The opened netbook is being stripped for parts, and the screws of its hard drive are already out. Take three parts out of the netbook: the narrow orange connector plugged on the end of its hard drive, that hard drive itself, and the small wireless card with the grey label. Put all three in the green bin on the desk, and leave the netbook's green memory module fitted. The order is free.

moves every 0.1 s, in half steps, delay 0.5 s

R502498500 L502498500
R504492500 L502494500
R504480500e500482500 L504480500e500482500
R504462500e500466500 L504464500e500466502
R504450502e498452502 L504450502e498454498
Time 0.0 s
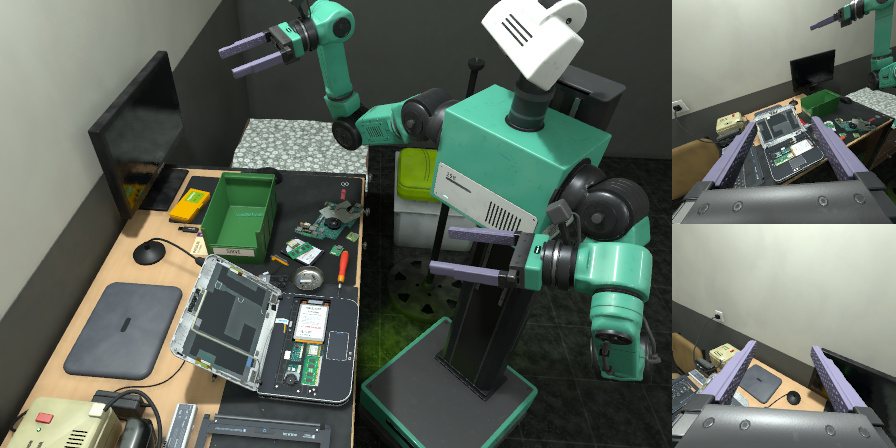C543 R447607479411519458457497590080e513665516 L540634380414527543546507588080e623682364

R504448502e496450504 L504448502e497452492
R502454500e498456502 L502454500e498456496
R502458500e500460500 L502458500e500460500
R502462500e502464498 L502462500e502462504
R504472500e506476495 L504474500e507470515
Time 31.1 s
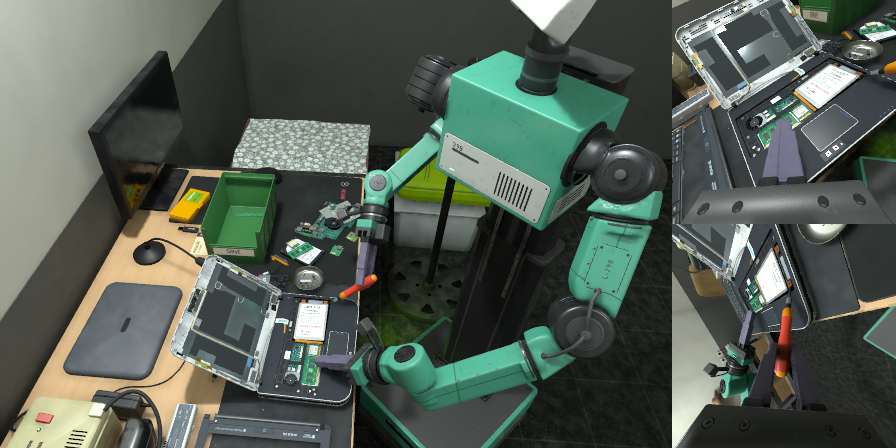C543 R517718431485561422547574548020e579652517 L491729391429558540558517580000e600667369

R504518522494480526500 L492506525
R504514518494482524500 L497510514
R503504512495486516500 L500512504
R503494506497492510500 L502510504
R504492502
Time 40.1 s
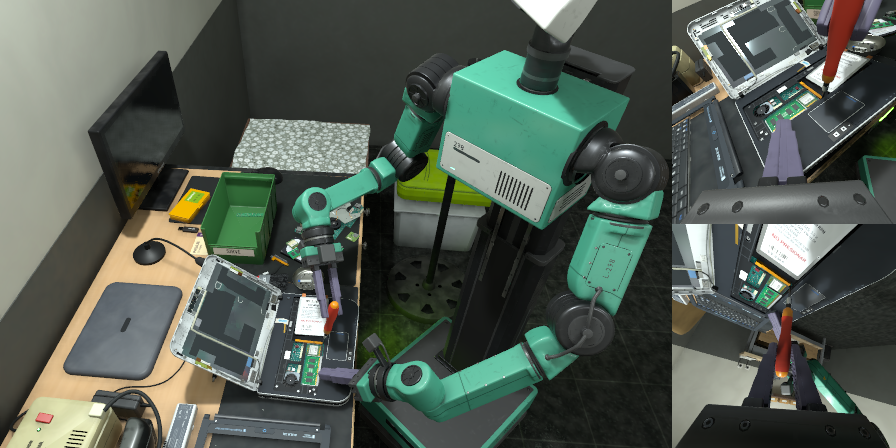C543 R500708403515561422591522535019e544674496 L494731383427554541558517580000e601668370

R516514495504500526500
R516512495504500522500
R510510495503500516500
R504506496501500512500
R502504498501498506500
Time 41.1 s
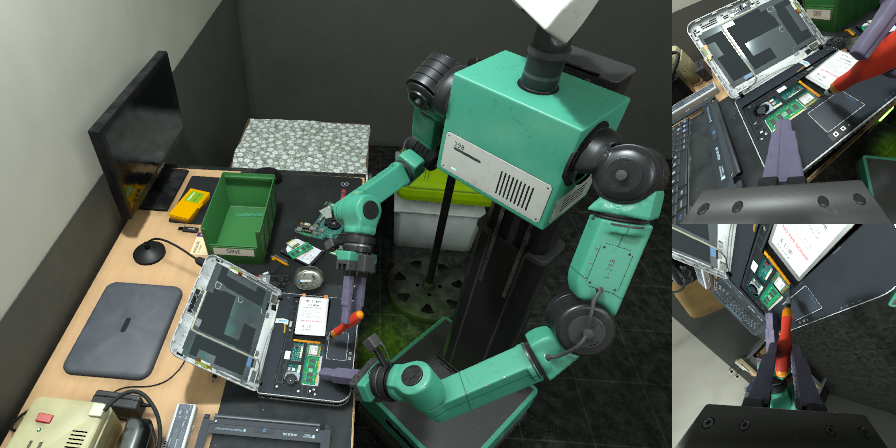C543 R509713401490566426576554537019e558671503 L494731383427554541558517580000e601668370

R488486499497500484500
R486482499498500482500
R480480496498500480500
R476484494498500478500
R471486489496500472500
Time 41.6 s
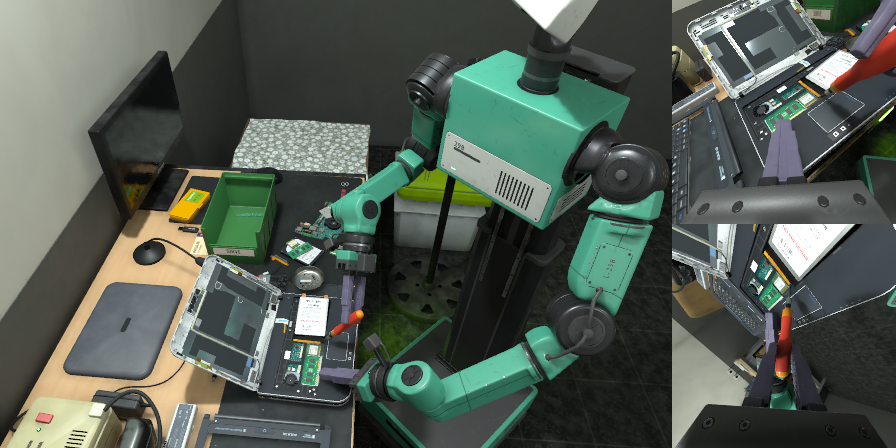C543 R509712401491566426577552537019e558671503 L494731383427554541558517580000e601668370

R467486487497500468500
R465490487497500470500
R467494487496500472500
R475498490496500478500
R483500492497500486500
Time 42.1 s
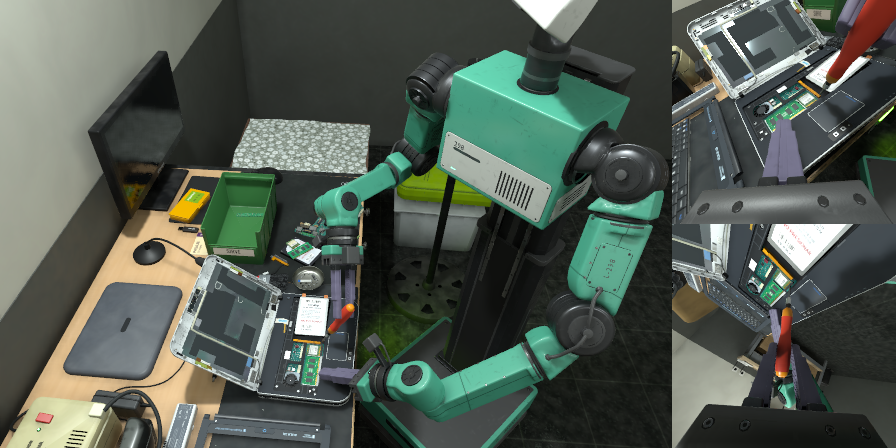C543 R504707401504565424586537536019e551673500 L494731383427555541558517580000e601668370

hold
R496502498
hold
hold
R496502498500500498500
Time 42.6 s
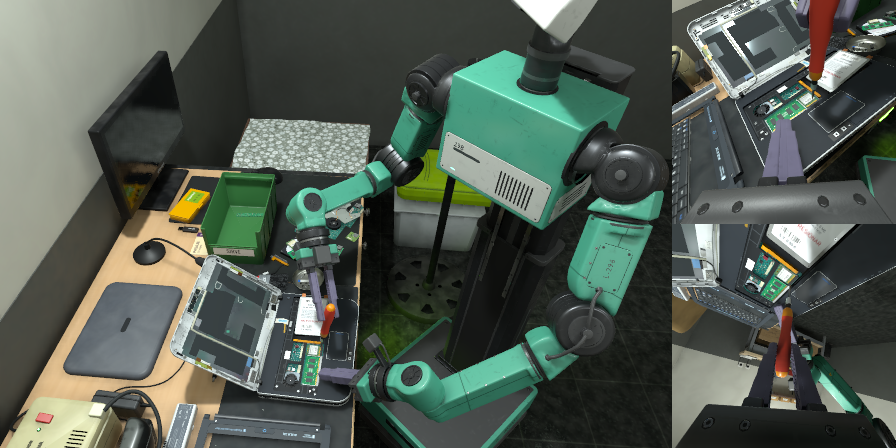C543 R497705398520559422592516535019e540675492 L494731383427554541558517580000e601668370

hold
hold
R498500498
hold
hold
R498510500502500500500
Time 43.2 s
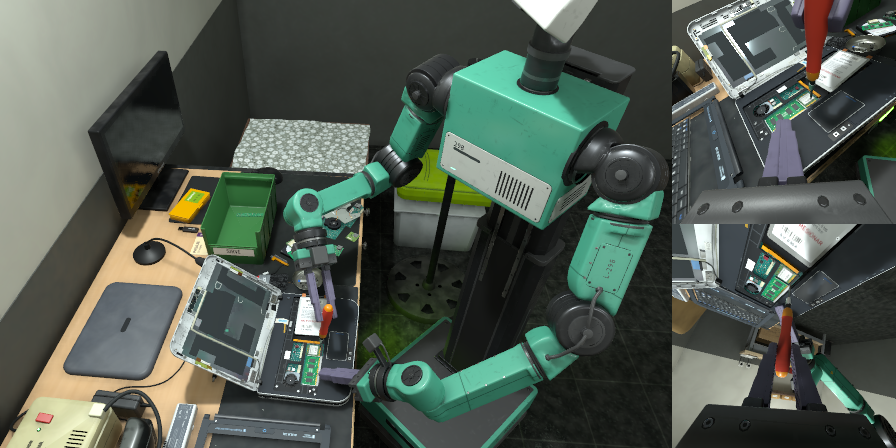C543 R496705398521559422592515535019e539675491 L494731383427554541558517580000e601668370

R498516500
R500514498
R502510498
R500508498
R498508498
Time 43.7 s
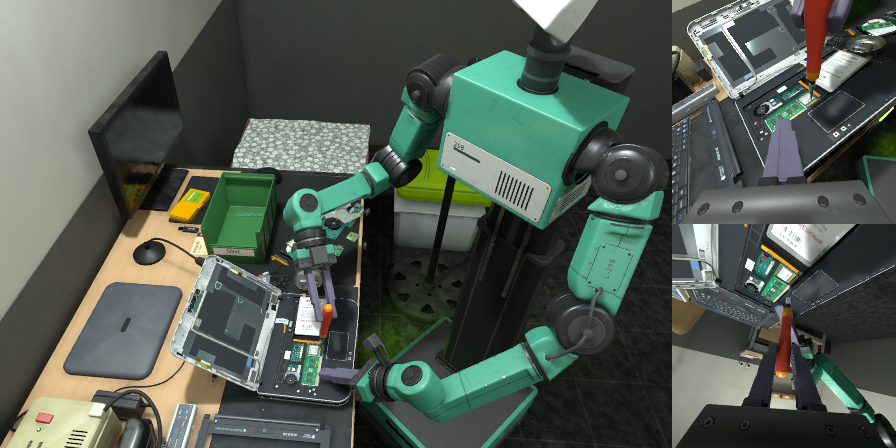C543 R496705398521559422592514535019e539675491 L494731383427554541558517580000e601668370

hold
hold
R504504498502500504500
R510506497503500510500
R512508497503500514500
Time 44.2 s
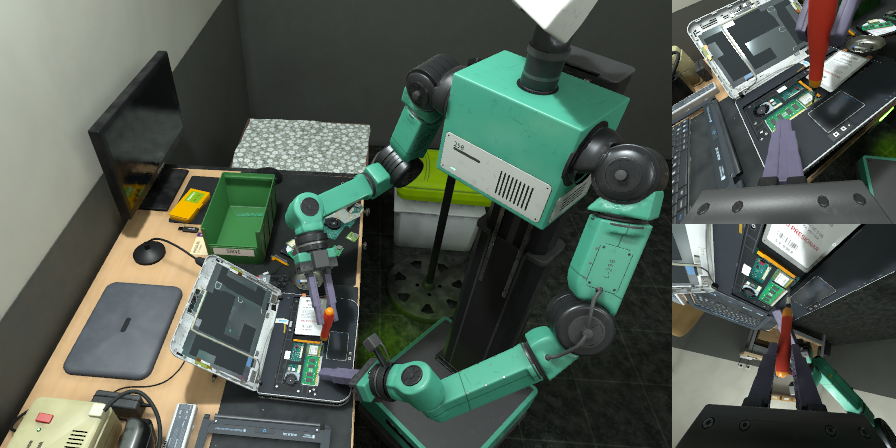C543 R497708398521559422592514535019e539675491 L494731383427554541558517580000e601668370

R514508495503498516500
R514510495505498516500
R514510495505500516500
R514512497502500518500
R514512497503498516500
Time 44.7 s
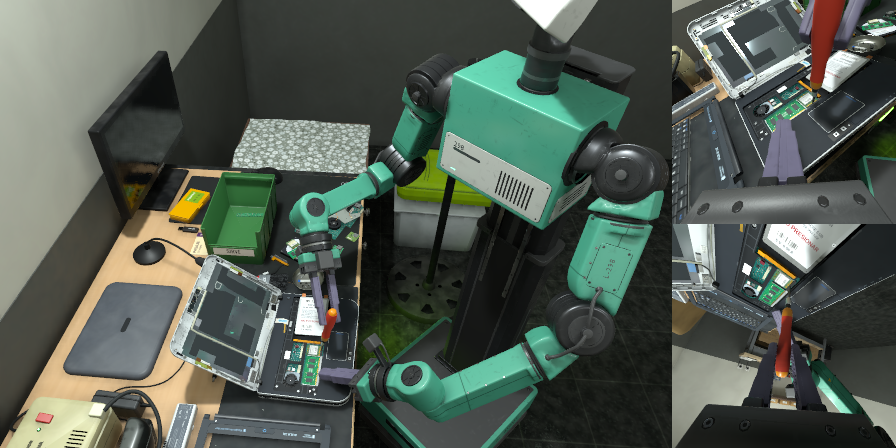C543 R499708398517561422591520535019e541675492 L494731383427554541558517580000e601668370

R512512495503498516500
R512514495505500516500
R512514495505500516500e526498504
R512514495505498516500
R510514497503498516500
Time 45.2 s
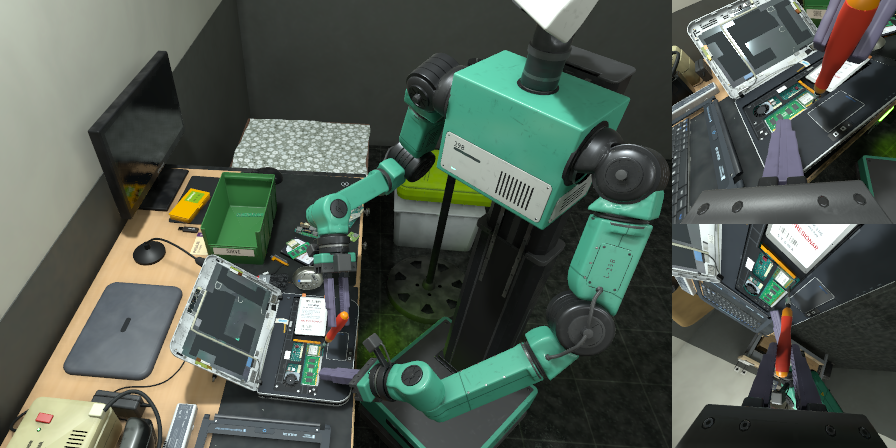C543 R503710398506564424587535536019e547674496 L494731383427554541558517580000e601668370

R508514497503498512500
R504512496503498508500
hold
hold
R502510496501500506500
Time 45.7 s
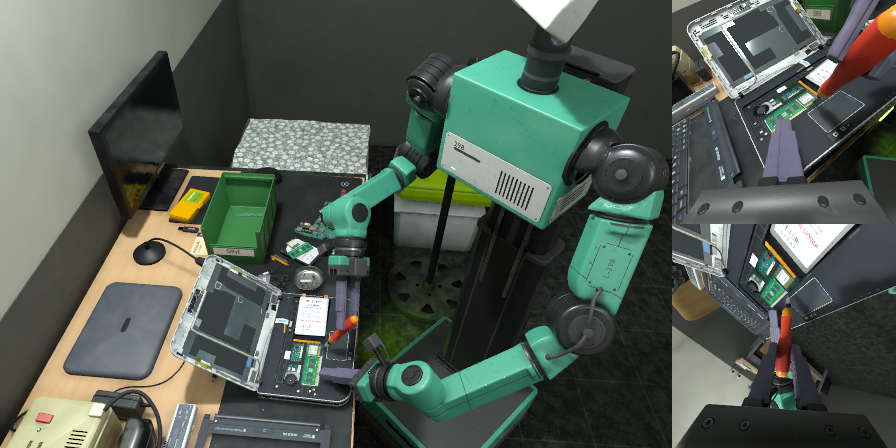C543 R507712397494566425580548537019e554673499 L494731383427555541558517580000e601668370

R506514497503500512500
R508514497505500514500
R508514499505498514500
R506510501
R500504502502500502500
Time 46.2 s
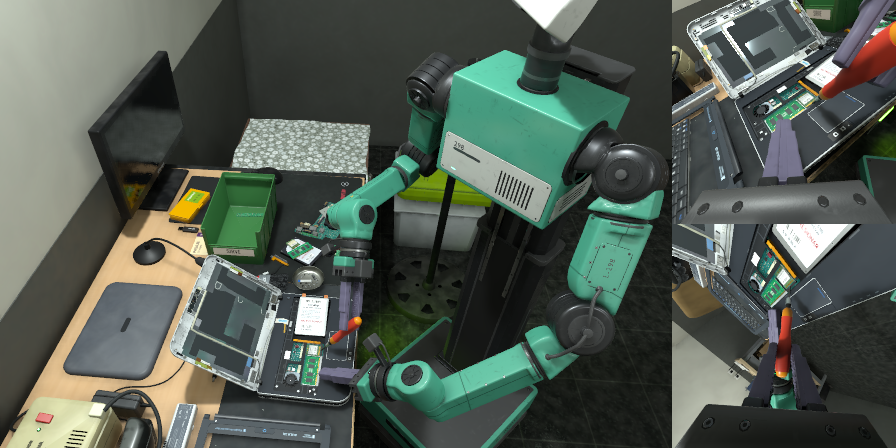C543 R508712397492566426577551537019e555673499 L494731383427555541558517580000e601668370

hold
R498498502
R498496502
R496494500500500498500
R494492497499500494500
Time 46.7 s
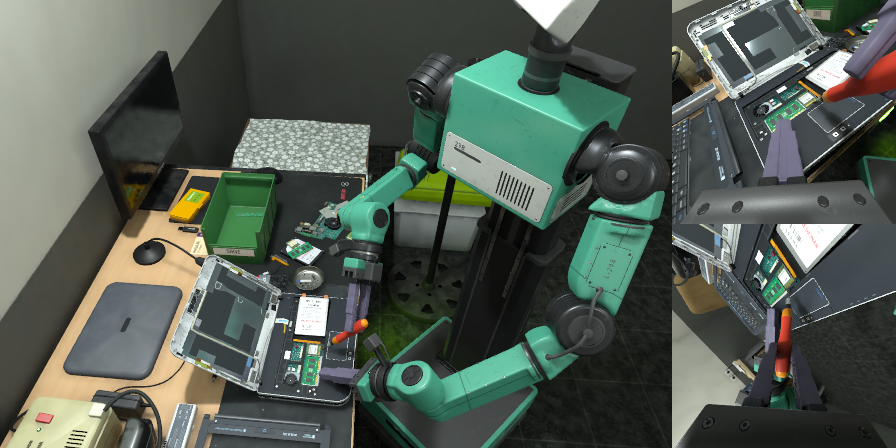C543 R510714397485566426572558538019e559672501 L494731383427554541558517580000e601668370

R492488497499500492500
R490486497499500488500
R484488497499500484500
R472490494498500478500
R462492493496500472500
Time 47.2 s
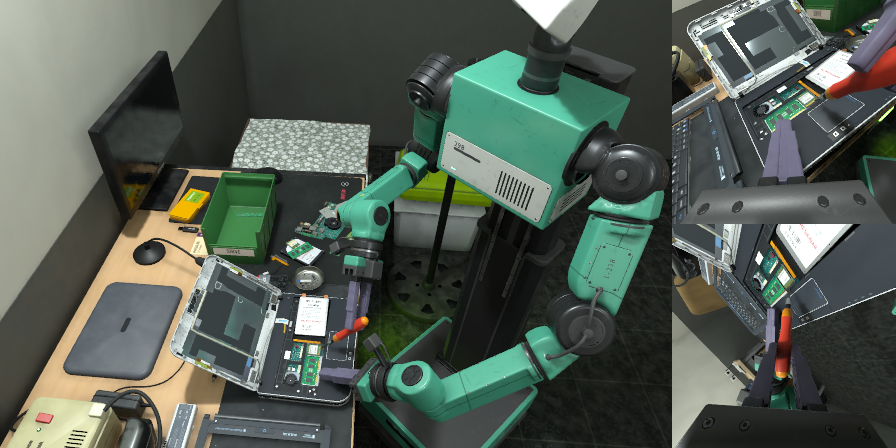C543 R510712398486567427572557538019e559672501 L494731383427554541558517580000e601668370

R455490492495500467500
R453490492495500465500
R455490492497500466500
R459490492497502468500
R466492493496502476500
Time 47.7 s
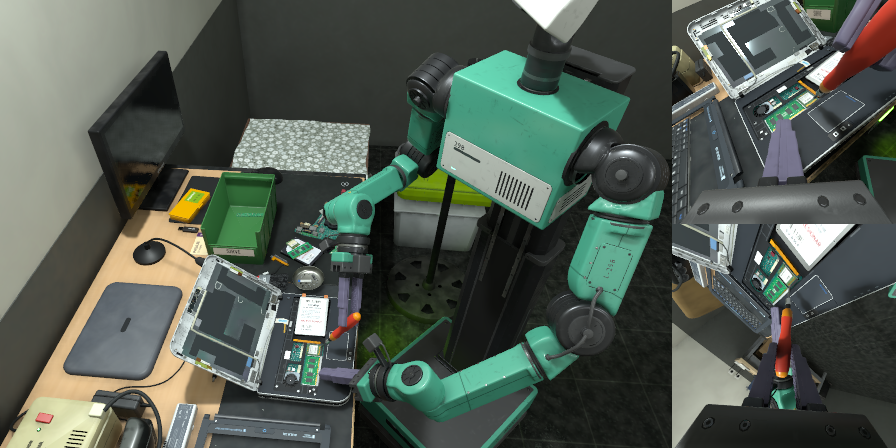C543 R505709397498567425582544537019e551674497 L494731383427555541558517580000e601668370

R478494494497500484500
R488498497
hold
hold
hold
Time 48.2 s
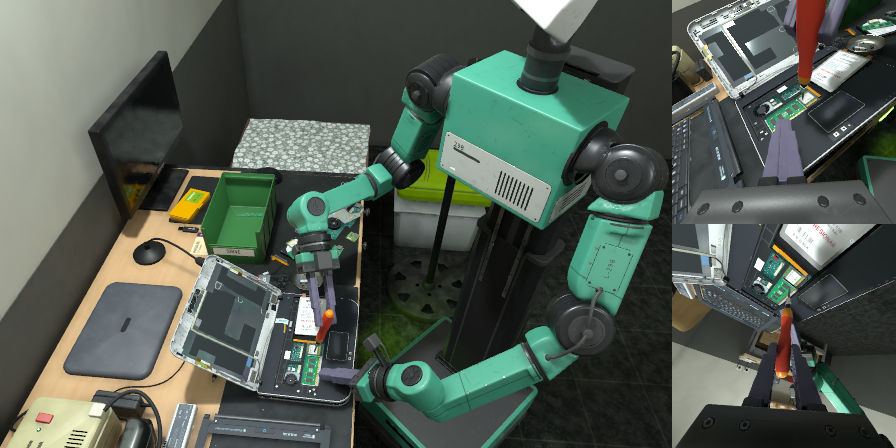C543 R495706396516562423591521536019e540675490 L494731383427554541558517580000e601668370

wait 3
R496502496502500498500
R495502493504500498500
R495504493504500498500
R496504496504500496500
R496504496504500496500
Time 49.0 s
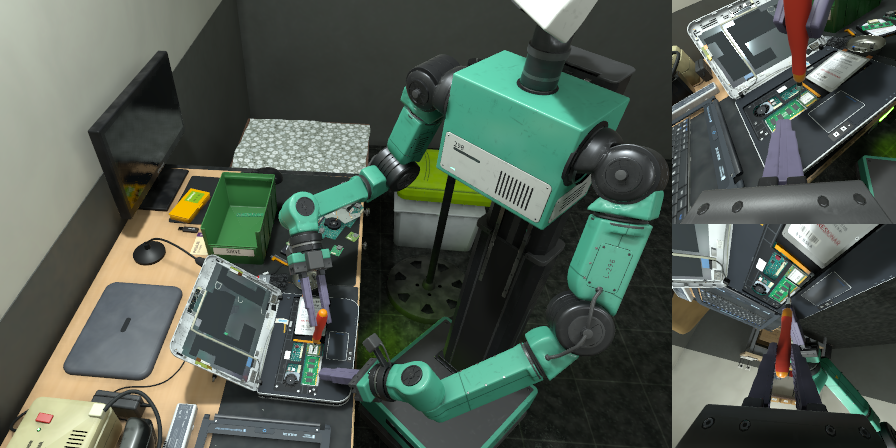C543 R494705395519560422592517536019e537675488 L494731383427554541558517580000e601668370

R497502494506500499500
R497502494
R497504494504500498500
R495504494504500496500
R495502494504500498500
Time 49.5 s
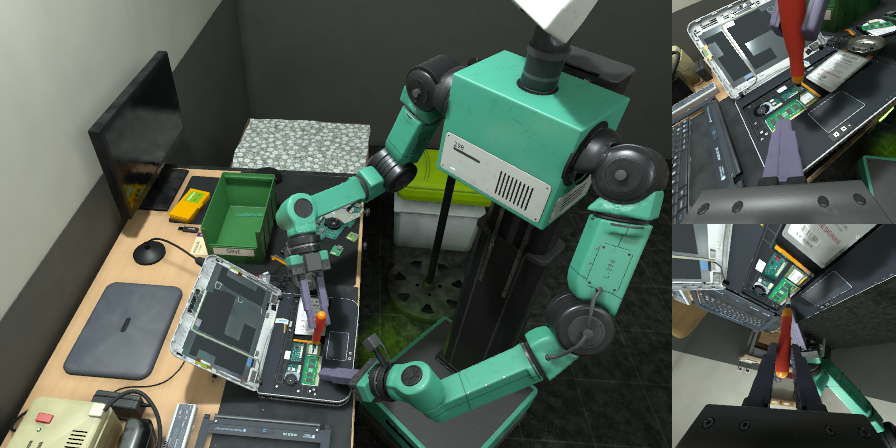C543 R493706394520562424592514536019e535675486 L494731383427554541558517580000e601668370

R497504494504500498500
R497504494506500499500
R497502494506500499500
R496502496504500498500
R496502496504500496500
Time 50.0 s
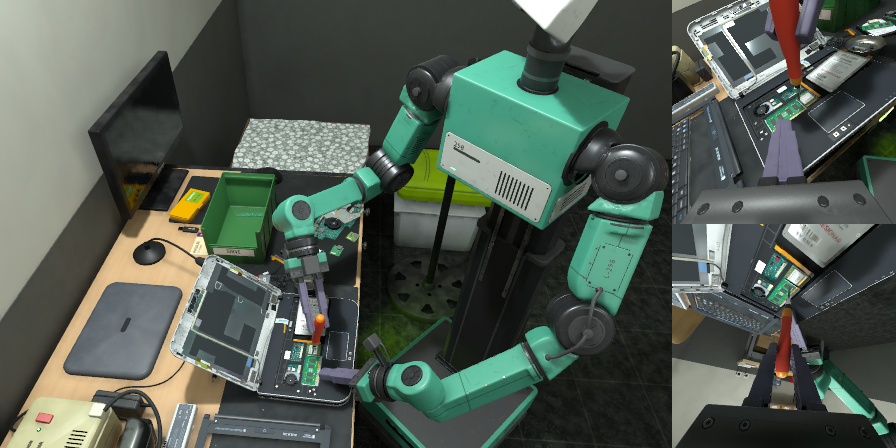C543 R492706393521565427592511537019e532675485 L494731383427554541558517580000e601668370

R495504494
R495504494504500498500
R498506496
R498506498
R498504500
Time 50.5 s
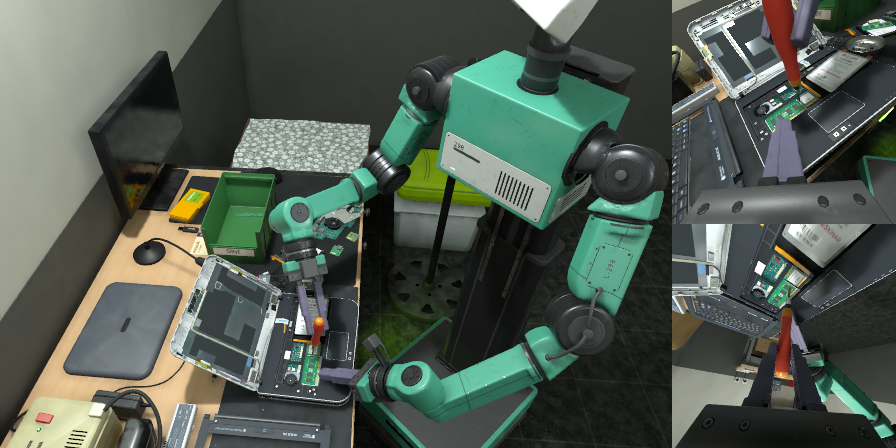C543 R492707392522568430592509537019e531674483 L494731383427554541558517580000e601668370

R498504500
R498504498502500498500
R498506498
R498506498504500498500
hold
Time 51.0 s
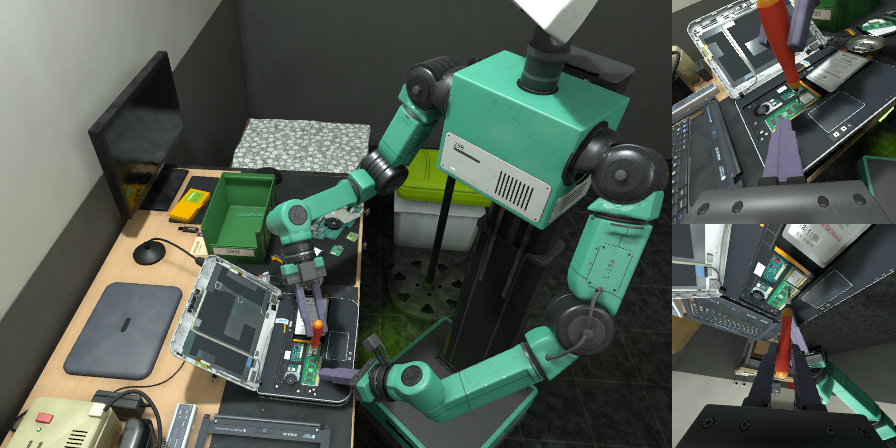C543 R492707391522569431592507537019e529674482 L494731383427554541558517580000e601668370

R498506498
hold
R496508498504500498500
hold
hold
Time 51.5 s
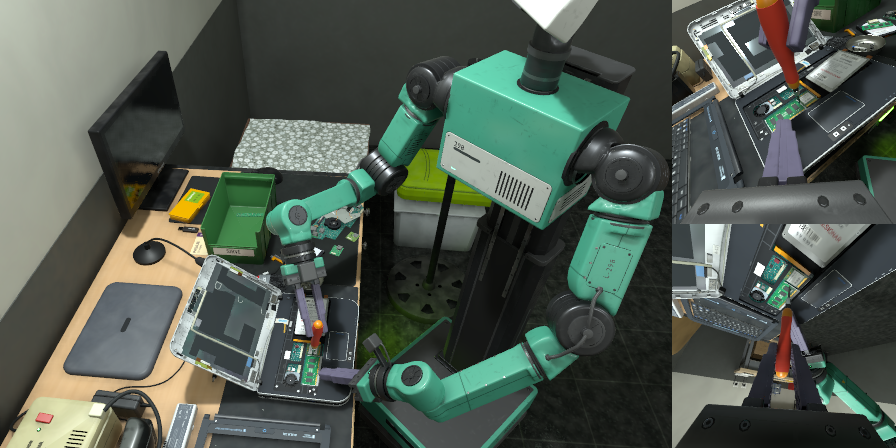C543 R492707391522570432593507537019e529674482 L494731383427554541558517580000e601668370

R498508498
R498510498504500498500
R496510496506500499500
R497512494510500499500
R497512490512500497500
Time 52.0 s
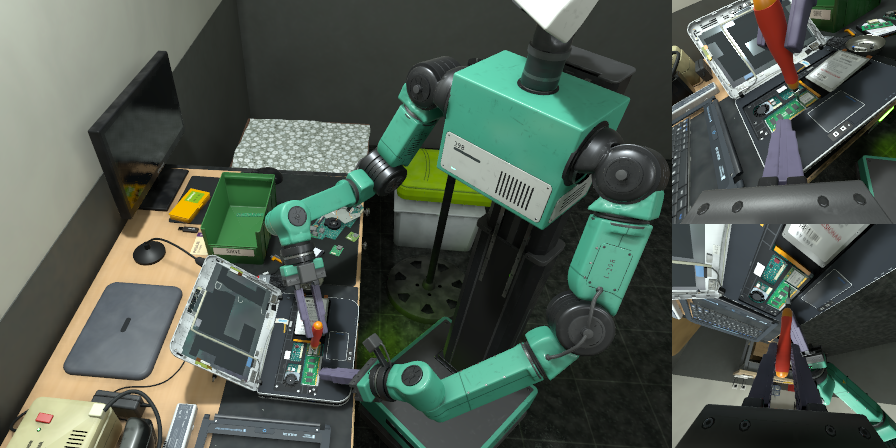C543 R492708391523571433593506538019e528674481 L494731383427554541558517580000e601668370

R495514490514500497500
R495514490514502497500
R495514492512502499500
R496512496
hold
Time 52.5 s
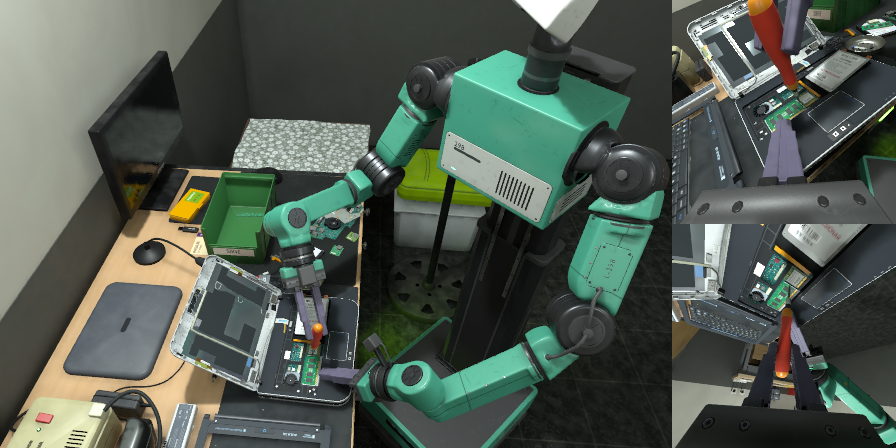C543 R492708390523574436593504538019e527673480 L494731383427554541558517580000e601668370

hold
R498508502498500500500
R498504504496500500500
R497502506494500499500
R497500506492500499500
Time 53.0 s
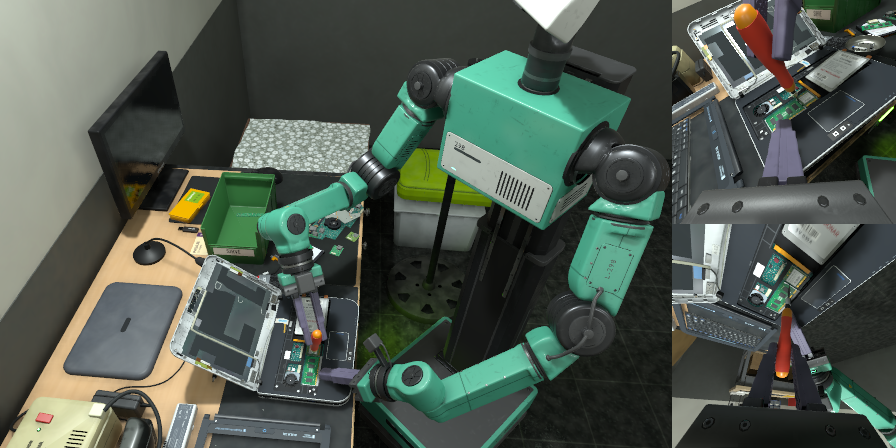C543 R491708388523578442593500537019e523672476 L494731383427554541558517580000e601668370

R497498506492500501500
R498498504494500501500
R498498504494500499500
R498498504494500499500
R498500504496500500500
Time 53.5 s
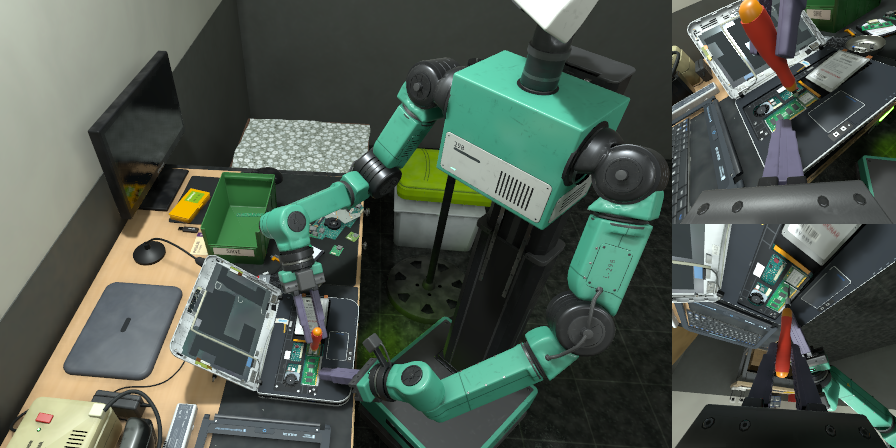C543 R492708389523576439593502537019e524672478 L494731383427554541558517580000e601668370

R500502502496500502500
R500500502496500502500
R498500502496500500500
R498504502496500500500
R498506502
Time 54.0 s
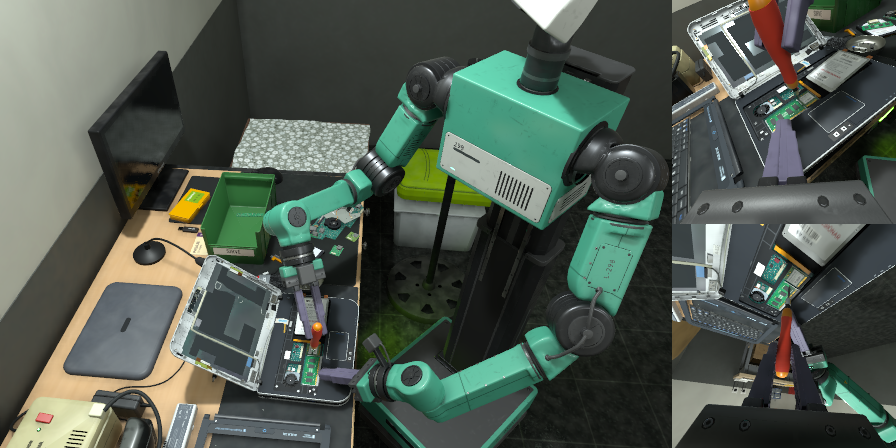C543 R492707390523572435593504537019e527673481 L494731383427554541558517580000e601668370

hold
R498504500
hold
R498506498502500498500
hold
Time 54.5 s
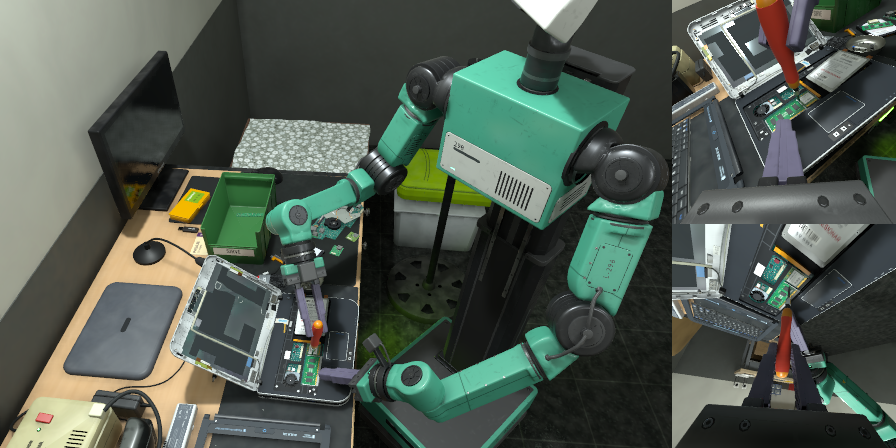C543 R492707391522570432593507537019e529674482 L494731383427554541558517580000e601668370

hold
R498506498504500498500
hold
R498508498
R498508498
hold
R498508498504500498500
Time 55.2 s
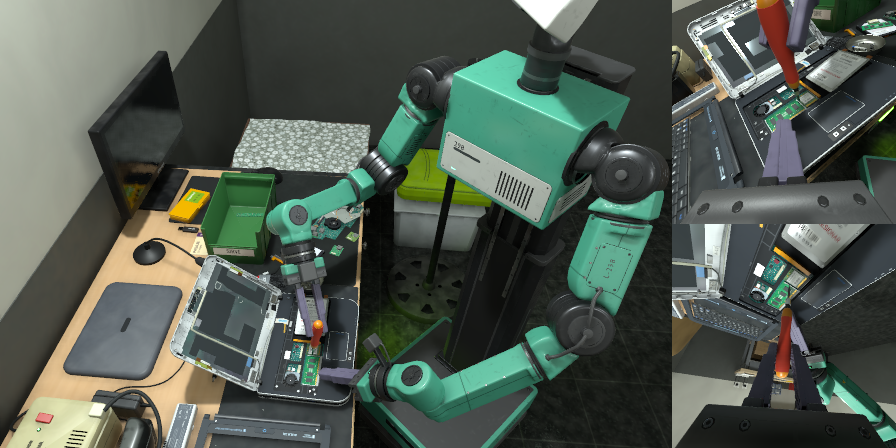C543 R492708391522570432593507537019e528674482 L494731383427554541558517580000e601668370

hold
R496510496504500498500
R497504494506500499500
R497504492508500499500
R497506490510500499500
R497506488512500499500
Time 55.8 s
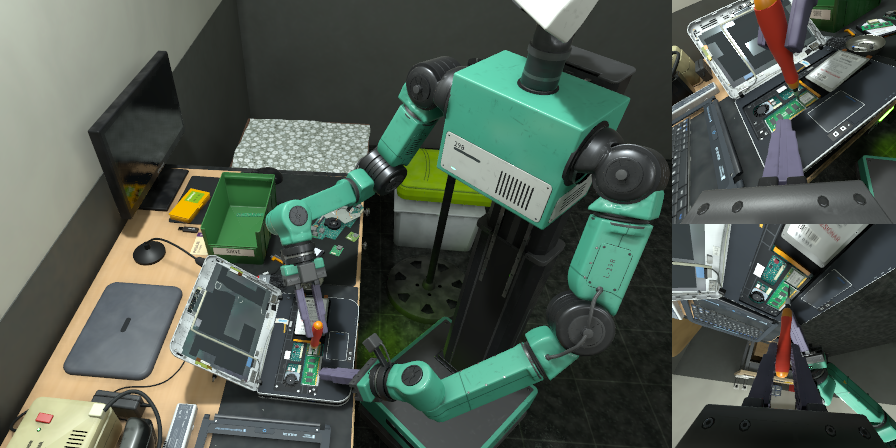C543 R492708391522571433593506537019e528673482 L494731383427554541558517580000e601668370

R497506488512500499500
R495506490510500499500
hold
hold
hold
